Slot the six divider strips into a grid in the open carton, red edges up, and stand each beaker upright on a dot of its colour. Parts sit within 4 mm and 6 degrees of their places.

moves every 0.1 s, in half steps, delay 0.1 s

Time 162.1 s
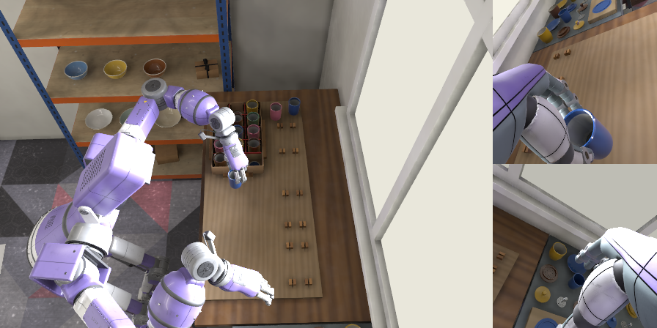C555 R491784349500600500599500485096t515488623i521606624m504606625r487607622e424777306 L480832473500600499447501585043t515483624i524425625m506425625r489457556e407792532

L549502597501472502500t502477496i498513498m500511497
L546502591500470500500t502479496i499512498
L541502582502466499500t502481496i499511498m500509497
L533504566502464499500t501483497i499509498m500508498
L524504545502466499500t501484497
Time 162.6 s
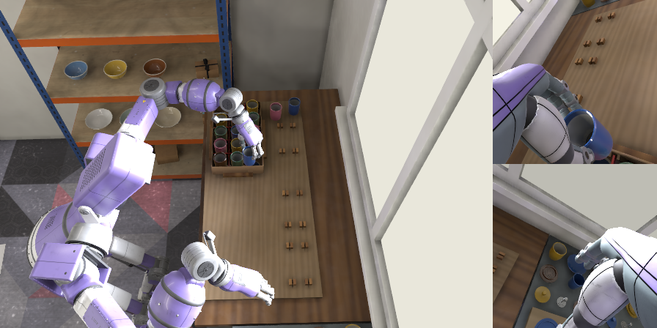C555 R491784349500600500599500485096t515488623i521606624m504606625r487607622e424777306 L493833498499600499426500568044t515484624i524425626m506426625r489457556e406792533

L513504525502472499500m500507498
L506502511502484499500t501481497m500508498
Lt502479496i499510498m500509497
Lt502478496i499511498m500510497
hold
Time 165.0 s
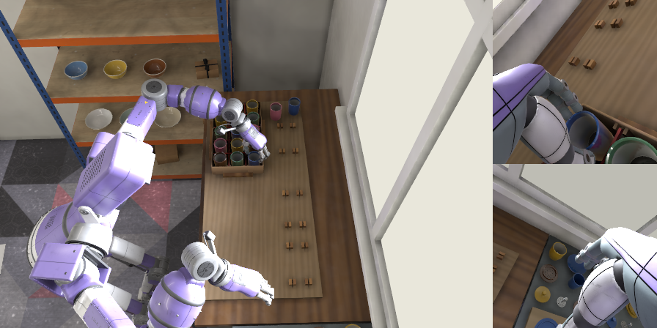C555 R491784349500600500599500485096t515488623i521606624m504606625r487607622e424777306 L497850505500600500414500551049t515487624i524423626m507423626r489457556e405794533

L500458500t500505500r501502506
L500474500t500503500r501502508
hold
Lr500500504
hold
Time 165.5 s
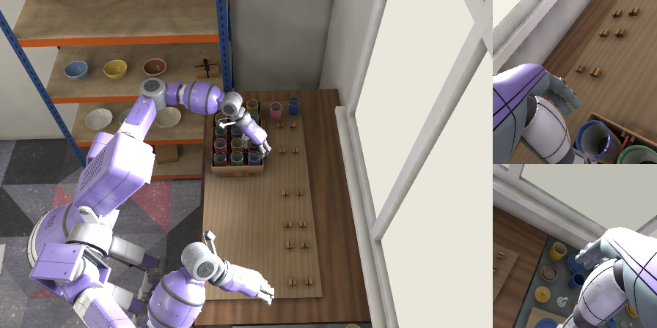C555 R491784349500600500599500485096t515488623i521606624m504606625r487607622e424777306 L497843505500600500414500551063t515492624i524415626m507415626r490460564e405793533

hold
Lt500499500
B500502500
B501506500
B502512500
B503518499
B504523499
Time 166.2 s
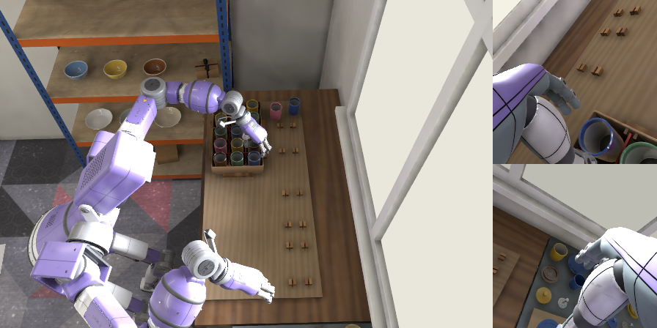C555 R492784351500600500599500485096t515488623i521606624m504606625r487607622e425777308 L497843507500600500414500551062t515492624i524415626m507415626r490459565e406793535

B505527499
B505531500
B505533499
B506535499
B506534499
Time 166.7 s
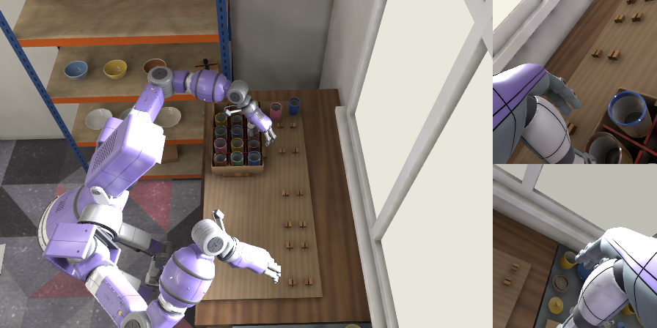C555 R497784365500600500599500485096t515488623i521606624m504606625r487607622e429777323 L503843522500600500414500552062t515492624i524415626m507415626r490459565e411793550

B505533499
B505531499
B505529499
B504524500
B503519500
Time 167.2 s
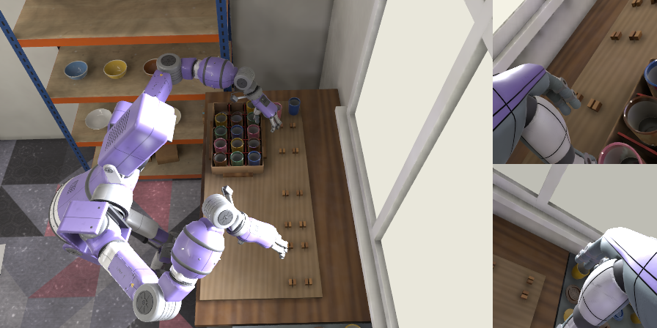C555 R502784382500600500599500485096t515488623i521606624m504606625r487607622e435777340 L509843539500600500415500552062t515492624i524415626m507415626r490459565e417793567

B502513500
B501507500
hold
hold
hold
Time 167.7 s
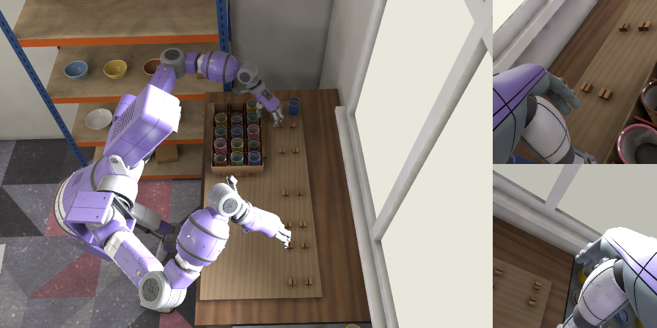C555 R504784389500600500599500485096t515488623i521606624m504606625r487607622e437777346 L511843545500600500414500552062t515492624i524415626m507415626r490459565e419793573

hold
hold
L501486502
L503472503500498500500
L514474514500486500500
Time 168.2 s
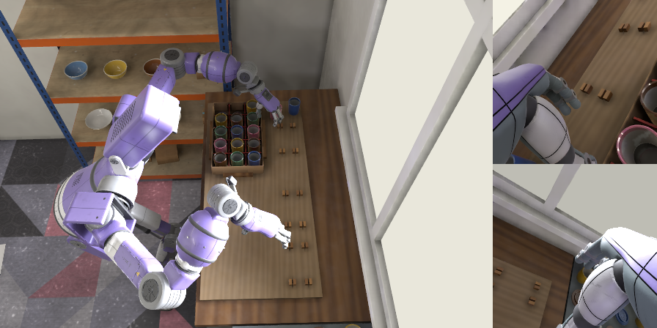C555 R504784388500600500599500485096t515488623i521606624m504606625r487607622e437777346 L511842545500600500415500552062t515492624i524415626m507415626r490459565e419793573

L528484531500474500500
L547492554500468500500
L561496569500470500500
L568498576500472500500
L568502576500472500500
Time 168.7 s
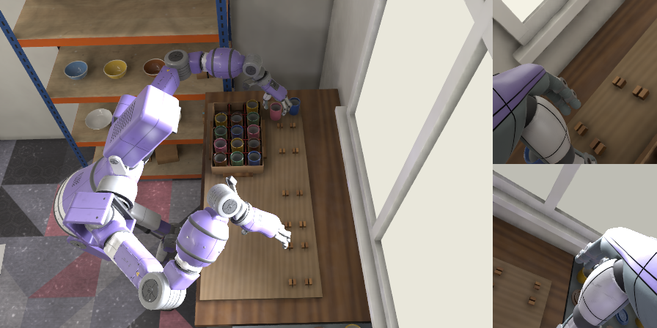C555 R504784388500600500599500485096t515488623i521606624m504606625r487607622e437777346 L520837556500600500405500532062t515492624i524415626m507415626r490459565e425794571

L566510575502470499500
L561518569502468499500
L548528556502470499500
L538536544502474499500
L524540527503486500500
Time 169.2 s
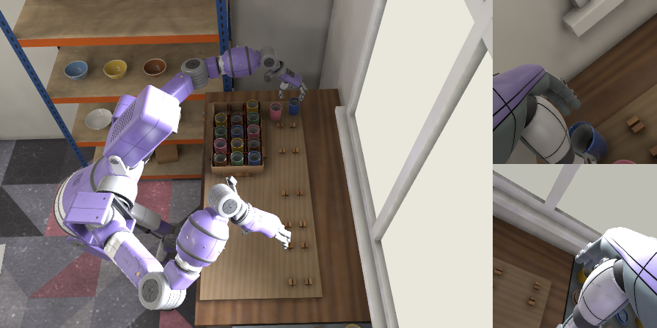C555 R504784388500600500599500485096t515488623i521606624m504606625r487607622e437777346 L537841574500600499400500505062t515492624i524415626m507415626r490459565e441798563

L513540515
L505526506502498499500
hold
L500500500502500499500
hold
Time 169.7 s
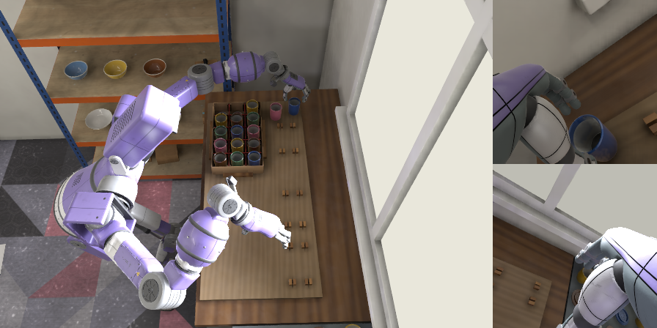C555 R504784388500600500599500485096t515488623i521606624m504606625r487607622e437777346 L541849578500600499400500498062t515492624i524415626m507415626r490459565e445800560

L500504500t500498500i500502500m500503500
L500516500t500492500i500508500m500509500
L502526499t500493500e502500499
L502526499t500491499i499504499m500504499e502502499
L500516500t500501500i499502500m500502500
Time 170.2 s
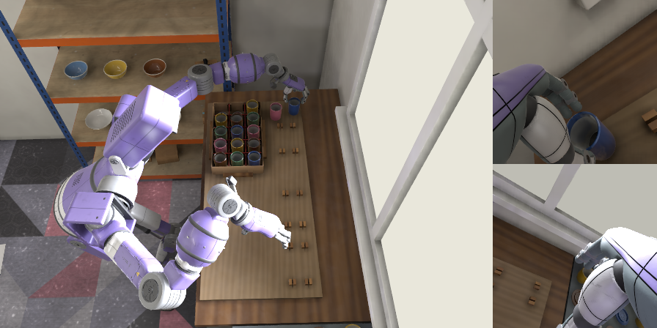C555 R504784388500600500599500485096t515488623i521606624m504606625r487607622e437777346 L541852578500600500400500498050t515486625i524421626m507422626r490459565e446801560

Lt500499500m500502500
L500504500t501487498i499509499m499508498r500500499
Lt502473494i499514497m499514496r500500497
Lt503467491i499517497m499516495
Lr500500497
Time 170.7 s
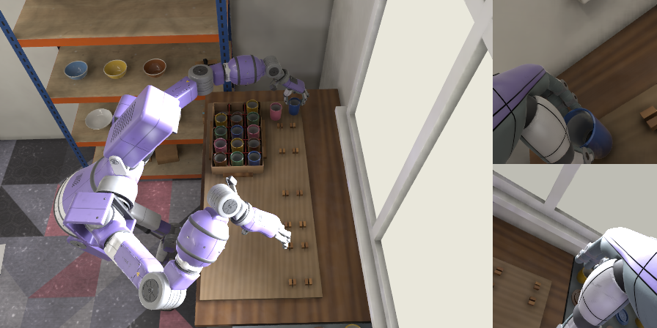C555 R504784388500600500599500485096t515488623i521606624m504606625r487607622e437777346 L541854578500600500400500498044t515483624i523424625m506425625r490459564e446801560

L500496500t503467490i498518496m500517495r500500497
L500478500t502468491i498518496m500516495
L499454498t502472493i498516497m500515496r500500497
L486430499t501475494i498515497m500513496
L470412498t501478495i499512498m501511497r500499497
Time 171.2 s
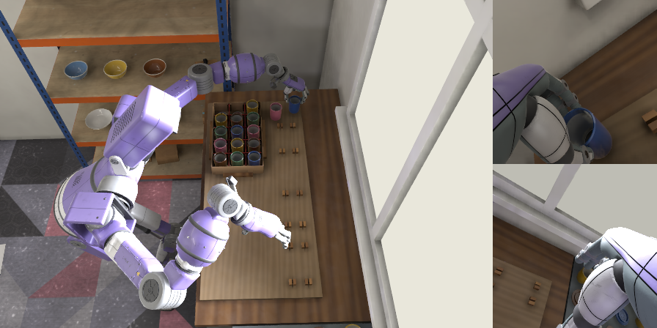C555 R504784388500600500599500485096t515488623i521606624m504606625r487607622e437777346 L541849578500600500400500498043t515483624i524424625m505425625r490459560e445800560

L451418496500490500500t501482497i499511499m501509498
L434434495500480500500t501484497i499509498m501508498r500499498
L415454494500472500500t501485497m500508498r500499499
L404470493498470501500t501485498i499508499
L397484491498472501500t501481497i498510499m500509498r500499499
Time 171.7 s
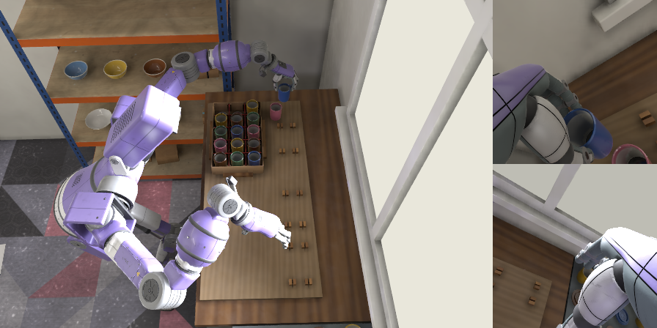C555 R504784388500600500599500485096t515488623i521606624m504606625r487607622e437777346 L526830577501600501401501485044t515484624i524424625m507425625r490458556e428793570

L398496493498476501500t502475495i498513498m500512497
L397500491498480501500t502474494
L397502491498482501500t502475495e404484506
L398502493498482501500t502476495e406490499
L398504493498480501500
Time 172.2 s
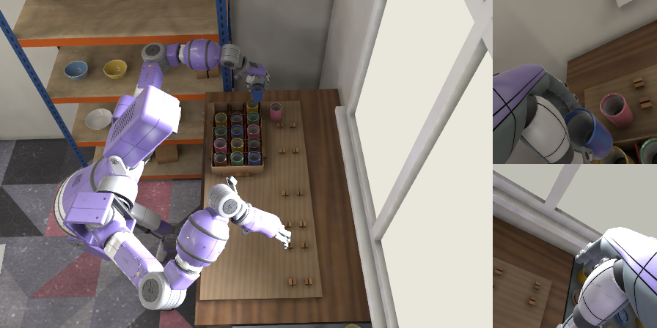C555 R504784388500600500599500485096t515488623i521606624m504606625r487607622e437777346 L498828575501600501407501463044t515484624i524424626m507426625r490457555e400788575

L398506493498476501500t502478496i499511498m500510497
L401510493498474501500t502479496
L404512493498470501500t502480496m500509497e419492476
L417514493498470501500e434498476
L442518496498474501500i498510498
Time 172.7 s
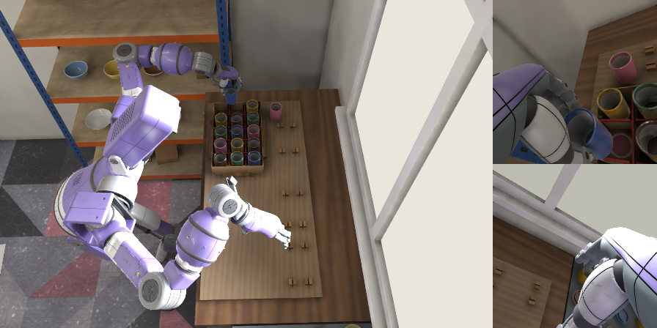C555 R504784388500600500599500485096t515488623i521606624m504606625r487607622e437777346 L470831573501600500418501442044t515484624i524425626m507426625r490457555e375784571

L467518498500480503500
L484512500500488503500i498511498
Lt501479496
Lt502478496m500510498
hold
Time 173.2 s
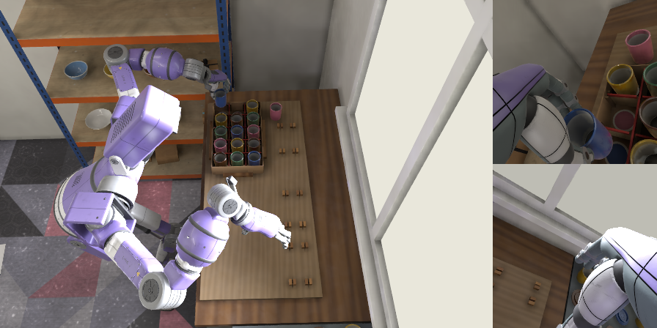C555 R504784388500600500599500485096t515488623i521606624m504606625r487607622e437777346 L461834573500600500429500430044t515484624i524424625m507426625r490457555e368784569

hold
hold
L502500499t501479496
hold
hold
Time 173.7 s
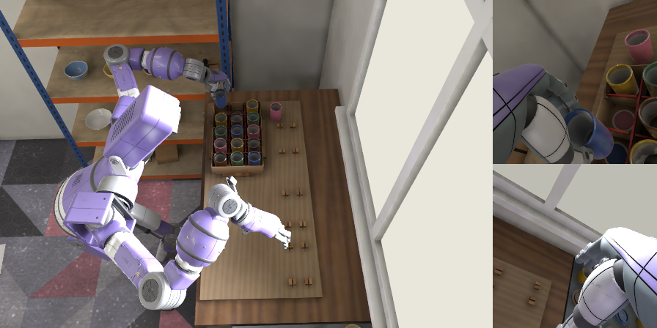C555 R504784388500600500599500485096t515488623i521606624m504606625r487607622e437777346 L461834572500600500428500430044t515484624i524424625m507426626r490457555e369784569

Lt501480496i499510498m500509497
hold
hold
L499516498t502480496
L497532500
L497546500t502479496i498511498m500510497
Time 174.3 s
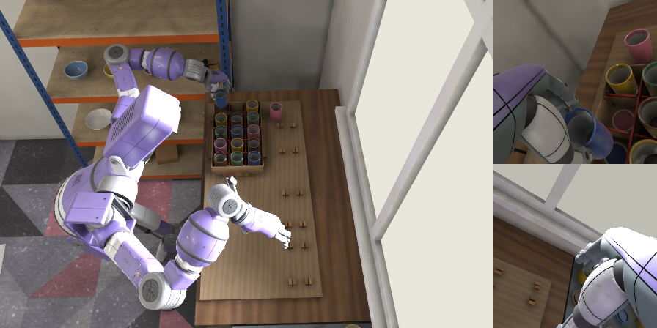C555 R504784388500600500599500485096t515488623i521606624m504606625r487607622e437777346 L461835572500600500428500430044t515484624i524424625m507426625r490457555e369784569

L497556500t502478496
L498556501e508512504
L498552501e504514505
L500538500i498512498
L500526500
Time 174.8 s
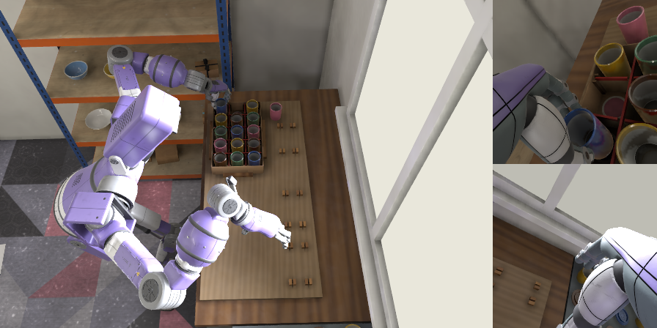C555 R504784388500600500599500485096t515488623i521606624m504606625r487607622e437777346 L461850572500600500428500430044t515484624i524424625m507426625r490457555e370785570

L499514498
hold
hold
hold
Lt501489498i499506499m500505499
L501498502t500499500i500501500m500501500
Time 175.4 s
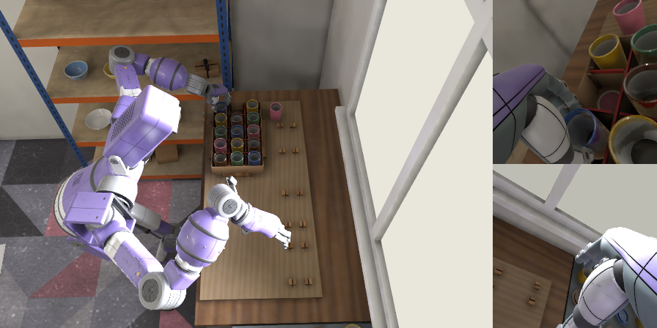C555 R504784388500600500599500485096t515488623i521606624m504606625r487607622e437777346 L461853572500600500428500430044t515484624i524424625m507426625r490457555e371786570

Lt500501500i500499500m500499500
L500496500t500501500i500498500m500498500
L502482499t500501500i500498500m500498500
L503468500500498500500t500502500i500497500m500497500
L508472501500486500500t500508500i500492500m500491500r500501504
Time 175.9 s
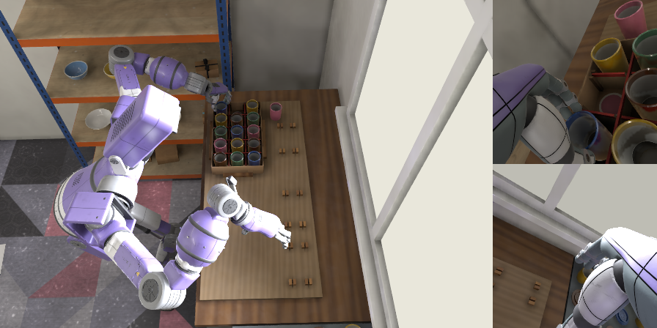C555 R504784388500600500599500485096t515488623i521606624m504606625r487607622e437777346 L461850572500600500429500430049t515487624i524422625m507423626r490457555e370786570

L516484500500472500500t500506500i500493500r500501505
L521490501500466500500t500503500r500501506
L526492500500464500500r500501505
L531494500500464500500r500501505
L535498502500464500500r500501504e570518515
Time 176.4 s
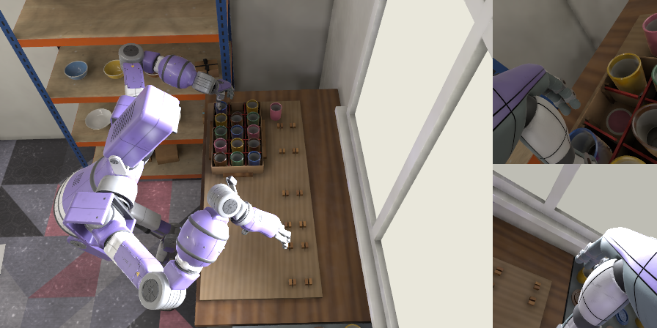C555 R504784388500600500599500485096t515488623i521606624m504606625r487607622e437777346 L466846572500600500450500413063t515492624i524415625m507415626r490459563e380786573

L541498503500464500500
L544498503500464500500
L540500501500464500500
L534500501501464502500
L533500502501464502500
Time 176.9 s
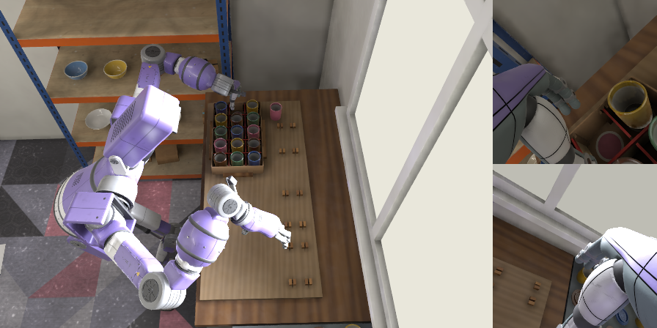C555 R504784388500600500599500485096t515488623i521606624m504606625r487607622e437777346 L477846573500600499483499402063t515492624i524415625m507414626r490460566e400790576

L535500502500464500500
L541502503502466499500
L547502503500464500500
L544502503500464500500
L537502501500466500500
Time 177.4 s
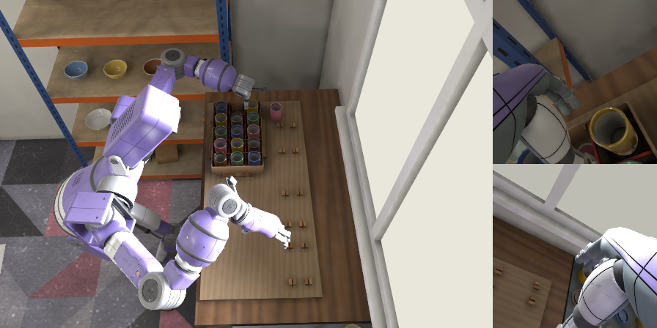C555 R504784388500600500599500485096t515488623i521606624m504606625r487607622e437777346 L488846574500600499517499402063t515492624i524415625m507414626r490460566e419793573

L531504500502464499500
L524504501502464499500
L517506502500468500500
L511506501500474500500
L504504499500484500500
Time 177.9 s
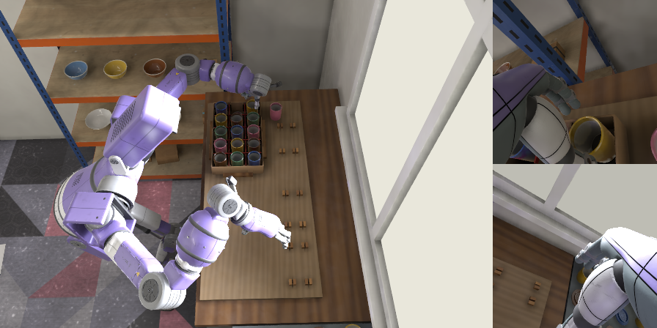C555 R504784388500600500599500485096t515488623i521606624m504606625r487607622e437777346 L495847574500600500548500412063t515492624i524415625m507414626r490460566e433795568

L502500499
hold
hold
L500516500t500497500i500503500m500503500
L498530501t500492500i500508500m500509500
L500528500t500493500i500508500
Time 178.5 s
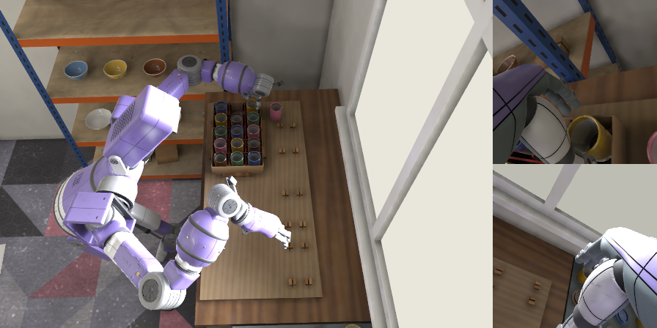C555 R504784388500600500599500485096t515488623i521606624m504606625r487607622e437777346 L495849574500600500552500415062t515491624i524415625m507415626r490460566e435796567

L500516500t500491500i500504500m500504499r500500499
L500508500t500499500i500502500m500502500r500501500
Lt500499500
Lt501487498i499508499m499509498r500500499
L500500500t502473494i499514498m499514496r500500497
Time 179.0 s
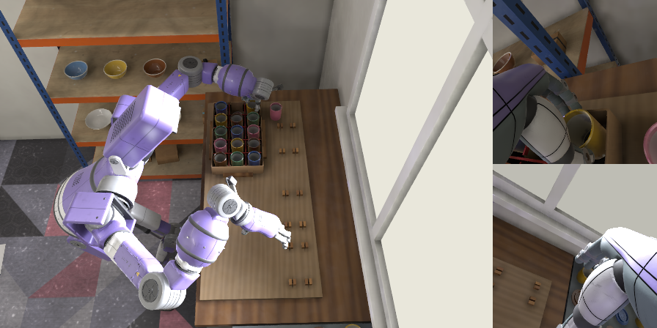C555 R504784388500600500599500485096t515488623i521606624m504606625r487607622e437777346 L495853574500600500552500414048t515485625i524422626m507422626r490460566e435797567

Lt503466491i498517497m499516495
Lr500500497
L500494500t503466490i498518496m500518495r500500497
L500490500t502469491m500517495
Lt502472493i499516497m500515496r500500497
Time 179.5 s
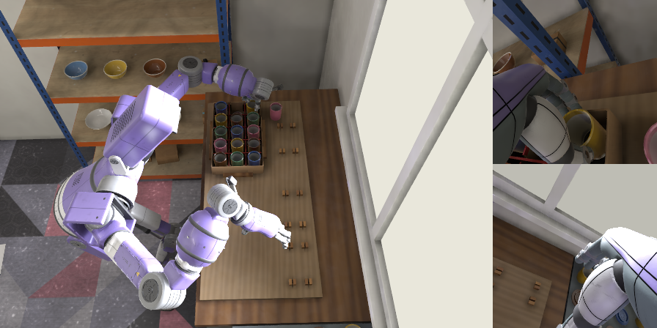C555 R504784388500600500599500485096t515488623i521606624m504606625r487607622e437777346 L495853574500600500552500414043t515482624i523424625m506424625r490460562e435797567

Lt501475494i499514497m500513496
Lt501478495i499512498m500512497r500499497
Lt500481496i499511498m501510497
Lt500484497i499509498m501509498r500499498
L500504497t500485497m500508498r500499499
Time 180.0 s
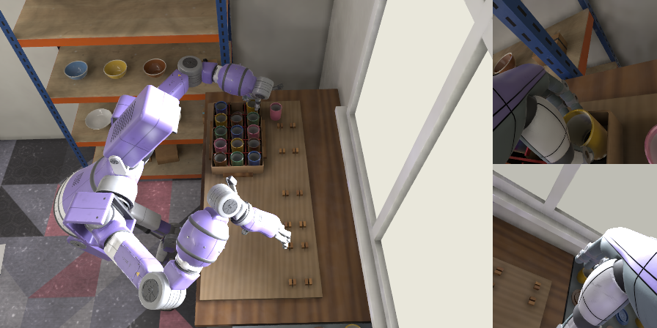C555 R504784388500600500599500485096t515488623i521606624m504606625r487607622e437777346 L495852574500600500552500414044t515483624i524424625m506424625r490459558e435797567

L501508494t501483497r500499499
L499506496t502478496i498510499m500510498r500498499
L499502498t502474494i498513498m500513497
Lt502472493m500514496
Lt502473494
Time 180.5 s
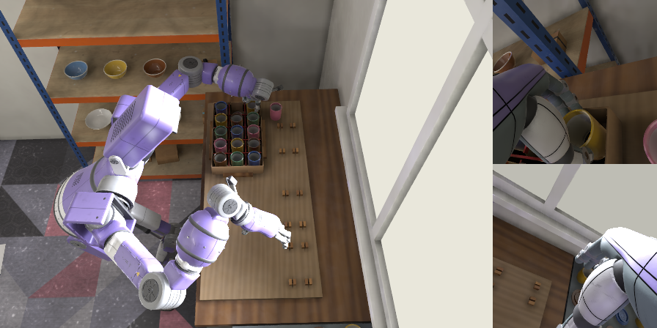C555 R504784388500600500599500485096t515488623i521606624m504606625r487607622e437777346 L495853573500600500552500414044t515483624i524425625m506424625r490457556e435797567

Lt502480496i499510498m500510497
Lt500493499i500503499m500503499
L500498500t500501500i500499500m500499500
Lt500501500i500499500m500499500
L502496499t500502500i500498500m500498500
L502484499t500502500i500498500m500498500e498486501
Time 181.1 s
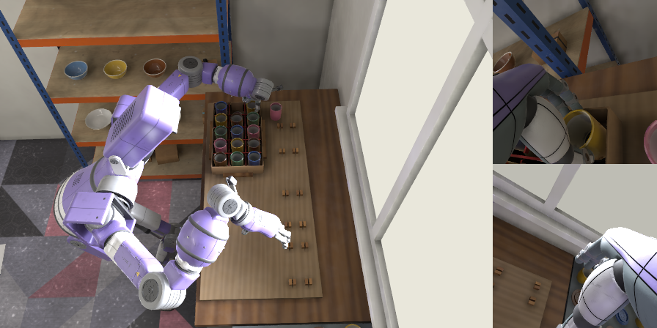C555 R504784388500600500599500485096t515488623i521606624m504606625r487607622e437777346 L495853573500600500552500414048t515486624i524423625m507423625r490457556e435797567

L504470499500504500500t500505500i500494500m500494500r500501502e498484501
L517472499500516500500t500506500i500493500m500493500r500501505
L534484498501528502500r500503506
L557492494500534500500t500502500r500502507
L576496492500536500500
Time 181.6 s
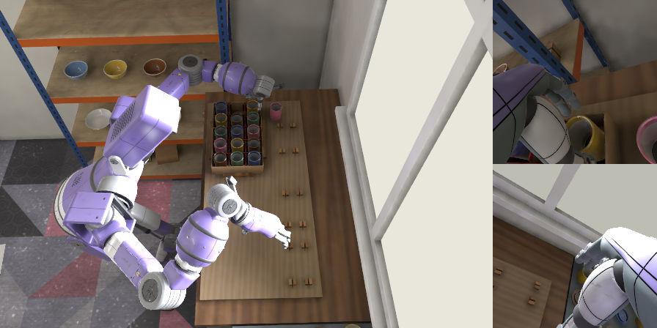C555 R504784388500600500599500485096t515488623i521606624m504606625r487607622e437777346 L499847573500600500541500409061t514491624i524416625m507416625r490458560e437795566

L583500491500538500500r500500503
L578504491502538499500r500500502
L557506494502534499500
L533508496502526499500
L514506499500516497500
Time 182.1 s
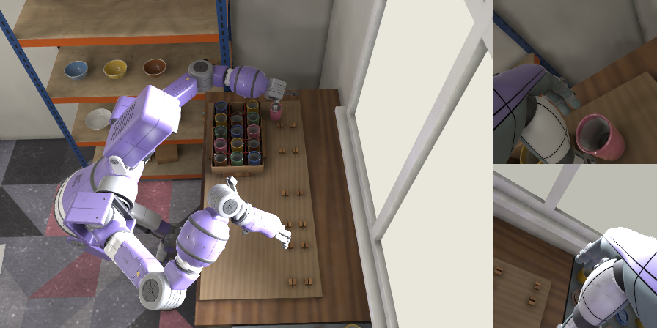C555 R504784388500600500599500485096t515488623i521606624m504606625r487607622e437777346 L518848571499600500509500400062t514492624i524415625m507415625r490460566e447796559

L504502499499506498500
hold
hold
L500516500t501497500i499503500m500503500
L500530500t501491500i499509500m500509500
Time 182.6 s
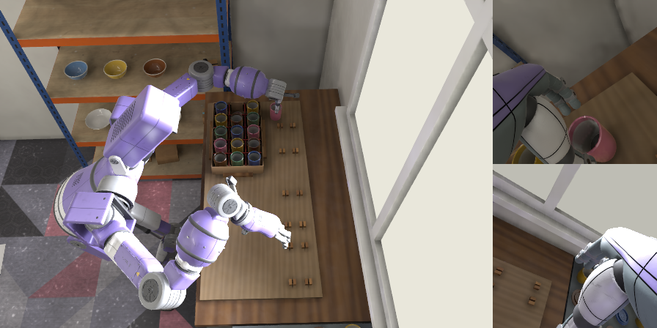C555 R504784388500600500599500485096t515488623i521606624m504606625r487607622e437777346 L520848570500600500501500400062t514492624i524415625m507415625r490460566e447796560

L500530500t500498500i500501500m500501500
L500518500t500490500i500504500m500504499r500500499
L500508500t500499500i500502500m500503500r500500501
Lt500496500i500505500m500505500r500500501
Lt500502500i500505500m500499500
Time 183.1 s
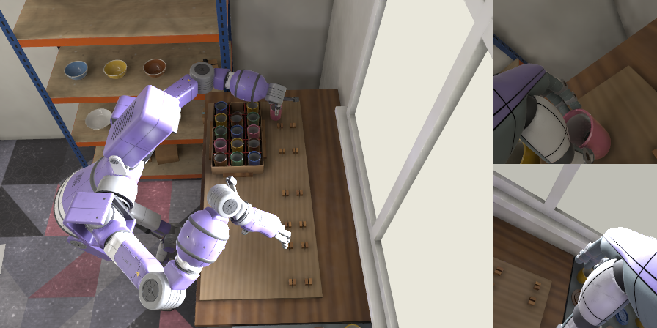C555 R504784388500600500599500485096t515488623i521606624m504606625r487607622e437777346 L521854570500600500502500400048t515484624i524421625m507421625r490460566e447798559

Lt500492499m500503499r500500499
Lt501479496i499508498m499509497r500500497
L500496500t503466491i499514497m499516496
L498478501t503466490i498516496m499516495r500500497
L496454501t503466490i498518496m500518495r500500497
